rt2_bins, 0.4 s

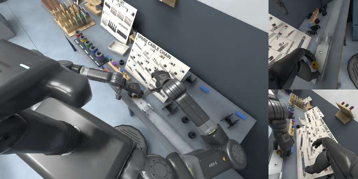R 410 -79 208, 14 11 -98, 76 63 17, 76, tips 15 1 124, 24 92 126, 7 92 125, -10 41 66, -22 39 60. L 353 30 29, 0 0 -100, -46 89 0, 41, tips 15 -19 125, 24 -74 125, 6 -76 125, -10 -40 65, -22 -39 58. Base. Camera 48 -164 817, 39 25 -88, 49 -87 -3

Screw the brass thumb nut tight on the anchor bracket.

0 128 128 128 128 128 128 52 128 128 128 128 128 128 128 128 128 128 128 128 128 128 128 128 128 128 128 129 198 149 128 128 128 128 128 128 128 129 128 128 128 128 128 128 130 128 128 128
